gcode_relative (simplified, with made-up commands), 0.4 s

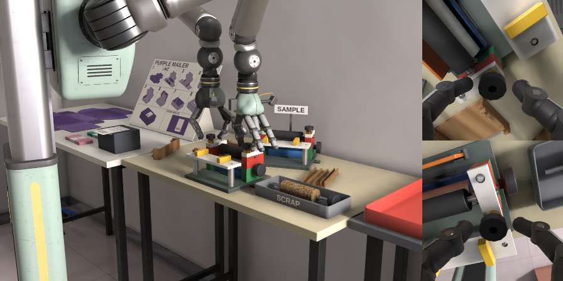R 461 -78 124, -1 0 -100, 11 -99 0, 40, tips 0 -29 144, 23 102 129, 0 28 146, -23 103 129. L 412 68 125, -1 0 -100, -93 37 1, 40, tips 0 30 144, 23 -103 129, 0 -28 146, -23 -101 131. Base. Camera -175 -1300 485, 38 89 -25, 92 -40 -1

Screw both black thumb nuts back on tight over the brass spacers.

T1 G91 G1 X0.4 Y0.0 Z0.6 A0.0 B-0.2 C19.9 S40.6
T2 G91 G1 X-0.2 Y-0.2 Z0.1 A0.0 B-0.1 C0.4 S40.2
